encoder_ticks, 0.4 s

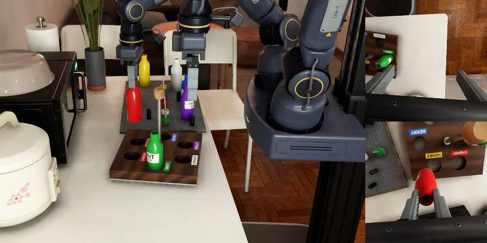R joints -32 53 -9 71 -12 66 37, 531 17 966, 0 0 -100, 8 100 0, 23. L joints 0 -2 -16 99 -20 78 -12, 349 383 1110, 0 0 -100, 0 100 0, 110. Torso joints 529. Base. Camera 348 1308 1474, 2 -90 -44, -100 -3 2
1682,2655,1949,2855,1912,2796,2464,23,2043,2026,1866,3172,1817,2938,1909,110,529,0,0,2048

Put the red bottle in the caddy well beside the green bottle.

1605,2783,1952,2713,1944,2833,2597,17,2043,2026,1866,3172,1817,2938,1909,110,529,0,0,2048
